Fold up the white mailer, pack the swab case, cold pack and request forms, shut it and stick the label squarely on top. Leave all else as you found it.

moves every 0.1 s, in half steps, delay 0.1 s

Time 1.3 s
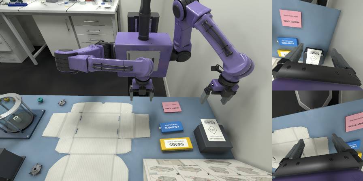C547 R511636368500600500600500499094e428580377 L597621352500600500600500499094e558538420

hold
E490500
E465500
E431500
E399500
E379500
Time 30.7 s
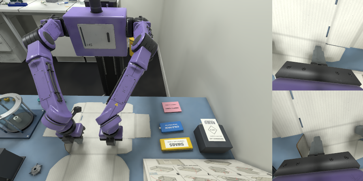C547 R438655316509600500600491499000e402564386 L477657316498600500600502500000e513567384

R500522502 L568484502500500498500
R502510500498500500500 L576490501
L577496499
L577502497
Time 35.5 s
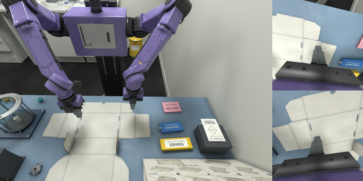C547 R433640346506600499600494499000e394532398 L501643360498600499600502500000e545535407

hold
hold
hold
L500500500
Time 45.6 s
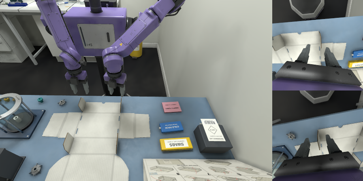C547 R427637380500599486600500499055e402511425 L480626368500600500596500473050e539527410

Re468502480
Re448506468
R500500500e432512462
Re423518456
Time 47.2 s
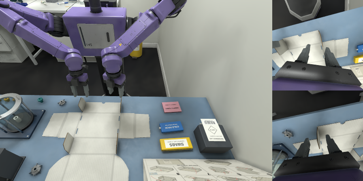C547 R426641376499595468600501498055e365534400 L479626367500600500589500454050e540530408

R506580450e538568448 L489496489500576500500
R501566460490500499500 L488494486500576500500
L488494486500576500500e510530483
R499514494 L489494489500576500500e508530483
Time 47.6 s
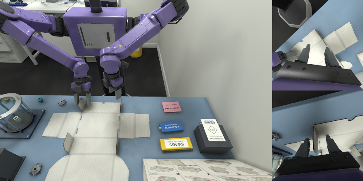C547 R428653368499587450600500498055e372543392 L477625366500600500561501421050e542534405

L489494491498576500500e508532483
L489494491498576500500
R498500500500498500460 L489496489498574500500
R498500500500498500460 L491498491500554500500
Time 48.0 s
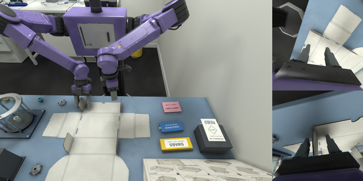C547 R428654367499586449600500498055e373544392 L475624364500600500522500402050e544539403

R498500500500500500460
R500500502500500500484
hold
hold
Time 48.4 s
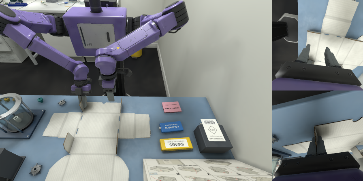C547 R428654367499586449600500499006e373544392 L474624363500600500498500400050e544541401

R500498500506500501500
R497494494530500502500
R497488490558500501500e468486516
R498484482579502499500e455510509
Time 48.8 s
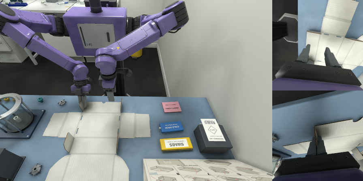C547 R427654367499590456600501499006e372543392 L474624363500600500498500400050e544541401

R503484478589504497500e457544493 L500500498
R503486476593502495500e477572475
R503488478597502496500e502590464 L496504498
R502492480599500496500e536602456 L482520500
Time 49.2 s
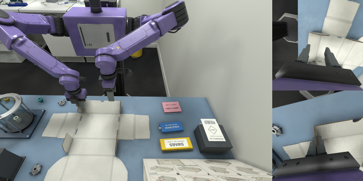C547 R427651363499600502600501498006e366547392 L474624363500600500499500400050e544541402

R503496478599500498500e568614454 L464542500
R501500478595500497500 L454564500
R501504478587500498500 L454582500
R500504484567500498500 L466600500e460546461
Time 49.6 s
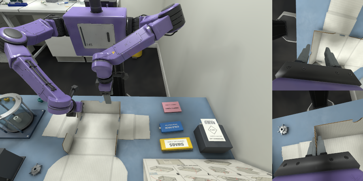C547 R427650360500584554600501498006e374564385 L469630363500600500499500400050e540543398

L480614500e468560462
R502504498 L494602499e481558470
L498566498500500500460
L501530494498500500460
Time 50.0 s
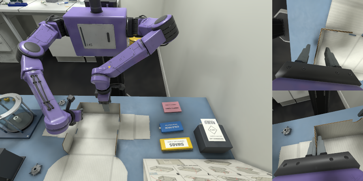C547 R428650358501570571600500498006e386577383 L466648362500600501499501400050e533551392

R500504502502500500534 L501508492498500500460
L501502492500500500480
L501504494
hold
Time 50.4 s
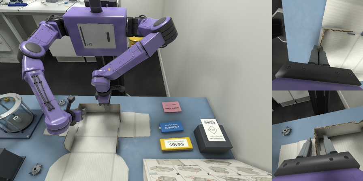C547 R428650358501570572600500498040e387577383 L465649361500600500498500400007e533553391

hold
R496486483495486493500
R495466457484464484500
R494446433473438475500
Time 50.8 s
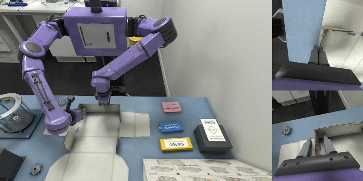C547 R427650357500571571600499501040e387577383 L465649361500600500498500400007e532553391

R493438423466422468508 L502506498
R493436421464414465500e504458502
R493438421462412463512e486458500
R496446415462410463500e480468502
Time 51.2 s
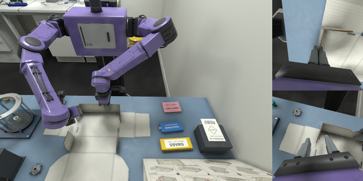C547 R426640345487584553589486544060e390572384 L465649361500600500498500400007e532553391

R499460405462410463512e477484503
R502480400462410463500
R501498393462410463512
R501510391460410463500
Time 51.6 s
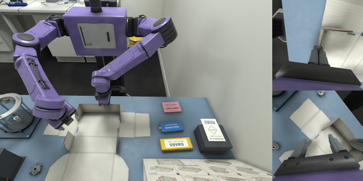C547 R426633330486595527552484584084e387568384 L465649361500600500498500400007e532553391

R503516390460410463500
R505514412467428470500
R502510446480456481500
hold
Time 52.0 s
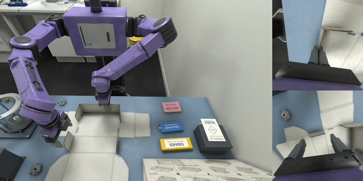C547 R427635314498600503506498600084e384571384 L465649361500600500498500400007e532553391

R501504492496496498500
hold
hold
R498532500
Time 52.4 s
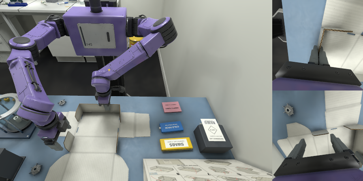C547 R427635312500600500501500600084e383572384 L465649361500600500498500400007e532553391

R496560502500498500500
R496586503e498548500
R497588506500496500500e498544502
R498568516e481532504
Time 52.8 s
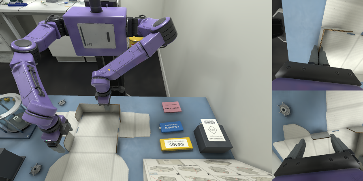C547 R426642313500600500501500600085e383575383 L465649361500600500498500400007e532553391

R502542520
R499490528
R500462536
R499450544
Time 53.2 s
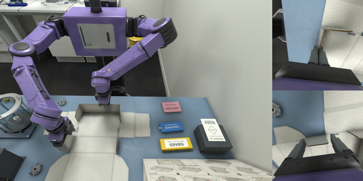C547 R426649317500600500500500600084e379578384 L465649361500600500498500400007e533553391

R501448555502500498495
R500454566
R501466579504500500489e442470517
R500482583504500500500e446478518
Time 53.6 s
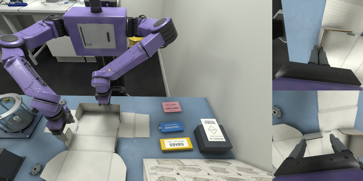C547 R426639325501600498500502600071e370570385 L466649361500600501496501400007e533554391

R502500583506500501493
R501516575
R500528566506500499495
R500534550
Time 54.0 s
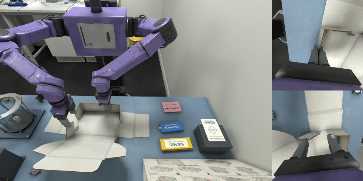C547 R426637337500600497500503600060e362566388 L466649361500600500496500400007e533554391

R498534532
R496532514
R498528504508500501500
R496526498
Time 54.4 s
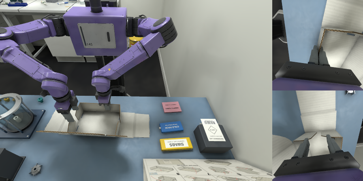C547 R426638343501600496500504600059e358565390 L466649362500600500496500400007e532554391

hold
hold
R499506494
R499488492508502499511
R500468480506506499500e510488497
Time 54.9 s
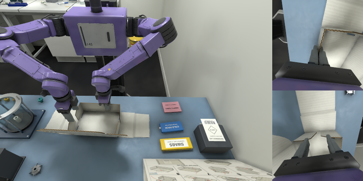C547 R426638344500600497499503600059e358565390 L466649362500600500496500400007e532554391

R500452466504512498524e517488494
R502442452
R502442446
R505458458502502500500
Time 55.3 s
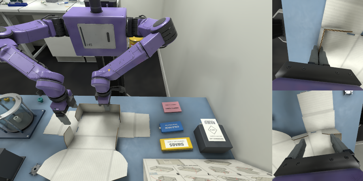C547 R426632339500600499504501600084e360563389 L465649361500600500498500400007e532554391

R503478476
hold
hold
hold
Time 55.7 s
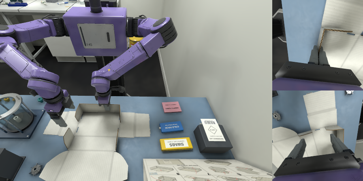C547 R427627334500600500505500600084e364561388 L465649361500600500498500400007e532553391

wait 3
R500502498
hold
hold
R500520468500498500500
R499538437
R501556411500496500500
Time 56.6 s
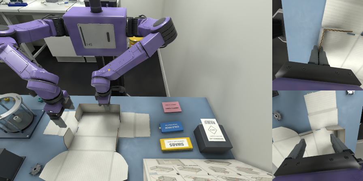C547 R427627333500600500505500600084e364561388 L465649361500600500498500400007e532553391

R501564409e571558476
R502578434500496500500e558560485
R500588464498496500500e535560490 Le502502500
R500570496
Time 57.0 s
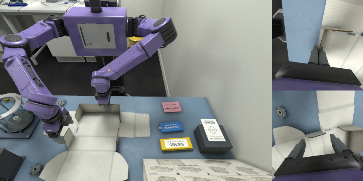C547 R427638319500600501503499600084e375570385 L465649361500600500498500400007e532553391

R500540516
R501506528
R502486534
R503476543
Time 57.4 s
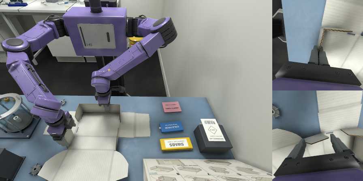C547 R427645321500600499502501600084e374574384 L465649361500600500498500400007e532553391

R502472549502500500496
R501476555
R501480557504500500493e462478514
R501486555e466484512
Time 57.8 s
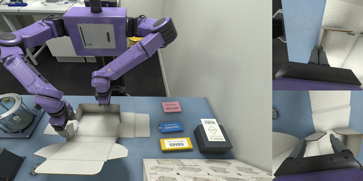C547 R427640329500600499502501600074e368569386 L466649361500600500498500400007e532553391

R500492550e471490511
R500496534
hold
hold
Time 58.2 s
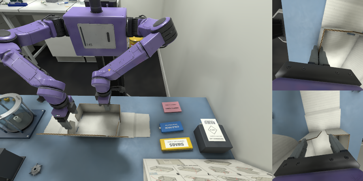C547 R427638336500600499502501600074e363566388 L466649361500600500497500400007e532554391

hold
hold
R500506514502502500494
R503508529500502500490
R501512540
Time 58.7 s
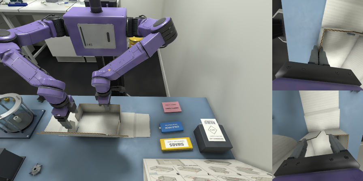C547 R427638337500600500502500600074e363566388 L466649361500600500497500400007e532553391

R501516542502502500496
R500518532
R501518522
hold
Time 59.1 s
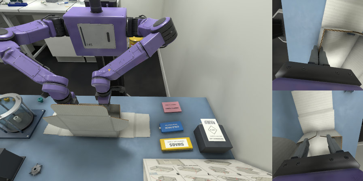C547 R427640343500600499503501600061e360565389 L466649361500600500497500400007e532554391

hold
hold
L500504498500496500500
hold
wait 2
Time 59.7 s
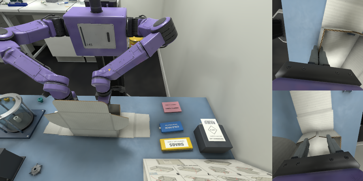C547 R427640344500600500503500600060e360565389 L466649361500600500497500400007e533553391

L500504498500496500523
hold
hold
L500502498
hold
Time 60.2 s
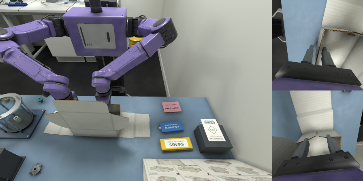C547 R427640344500600500503500600060e360565389 L466650361500600500498500400030e532554391

hold
L502476500
L504432498
L523400495500492500500e534450532
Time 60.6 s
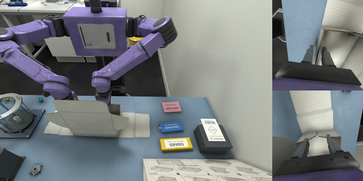C547 R427640344500600500503500600060e360565389 L466648361500600500499500400030e532553391

L556398489500480500500e557452545
L590426485502458500495e572464551
R500512502500500500500 L615460480502434500500e578474556
L628486477502416500490e574484555
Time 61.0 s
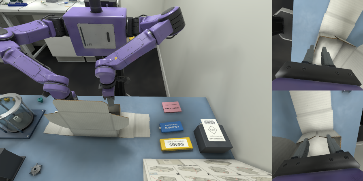C547 R427640344500600500503500600060e360565389 L475633359500600500512500401025e540546397

L634498476502406500500e570490555
L634506474500404500493e564496552
L631514469500404500500e555502545
L625530463500404498496e541510531
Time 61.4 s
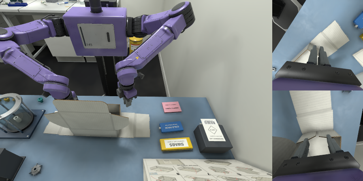C547 R427640344500600500503500600060e360565389 L496632355499600500560500420011e552543406

L616546454502404498500
L609560447502404498495
L601570444500404500500
L591584448500416500500e497536477
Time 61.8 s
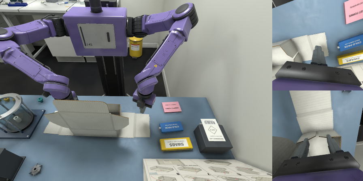C547 R427640344500600500503500600060e360565389 L515640348499600501593501462000e557546410

L574602456498438500500e494550469
L552600470500464498500e492554467
L526578481
L507544491
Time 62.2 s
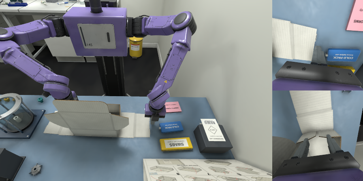C547 R427640344500600500503500600060e360565389 L527653342499600501600501495000e557553405

L498520498498500500500
hold
hold
hold
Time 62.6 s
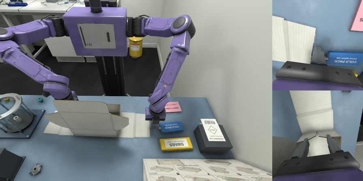C547 R427640344500600500503500600060e360565389 L528659341500600500600500497000e556555403

L488500499
L478498499
L478498499
L484496500500500504500
L492484499500500520500
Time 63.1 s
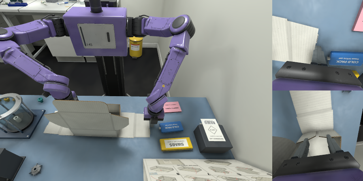C547 R427640344500600500503500600060e360565389 L526659341500600500600500497000e555555403

L488468499501500540500
L484454498501500555500
L476446499503500561500
L464442500503500559500
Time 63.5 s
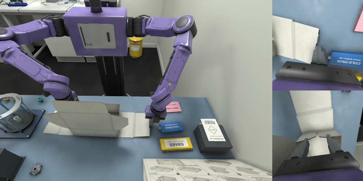C547 R427640344500600500503500600060e360565389 L525655341484599500599516497000e561557407

L450440500501500555500
L430442500502500551500
L415450502500502546500e513524510
L411470501501500542500e506532499
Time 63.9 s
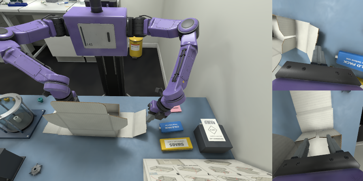C547 R428640344500600500503500600060e360565389 L518645342455589501589545498000e567561413

L417492502502500536500
L433516502503500529500
L452532500502500520500
L480548500
